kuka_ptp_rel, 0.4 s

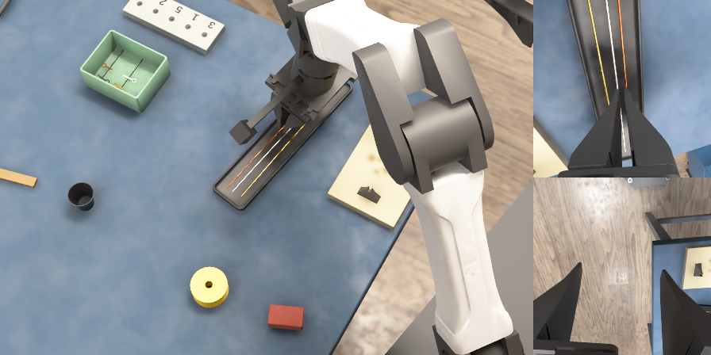R joints 38 10 97 74 90 38, 265 -104 961, -1 -1 -100, -1 100 -1, 75. L joints 25 38 92 41 93 -63, 469 160 813, 17 -2 -99, 99 3 17, 5. Camera 63 587 1882, 31 -30 -90, -74 -67 -4

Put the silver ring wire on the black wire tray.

L: PTP_REL {A1 0.00, A2 -6.91, A3 0.39, A4 1.33, A5 0.00, A6 0.00}
L: GRIP(45.2)
